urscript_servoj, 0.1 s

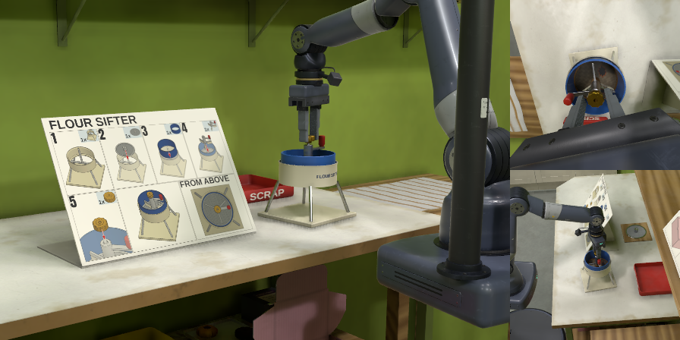R joints -12 28 77 -1 75 166, 512 97 196, 0 -1 -100, -44 90 -1, 37. Torso joints 494. Base. Camera -968 1071 408, 86 -48 -16, -49 -87 1
servoj([-0.2156, 0.4894, 1.3378, -0.0105, 1.3167, 2.8992])
rq_move(169)
set_torso([0.494])
set_base([0.000, 0.000, 0.0000])

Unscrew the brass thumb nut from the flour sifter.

servoj([-0.2131, 0.4877, 1.3389, -0.0071, 1.3143, 2.8966])
rq_move(251)
set_base([0.000, 0.000, -0.0001])
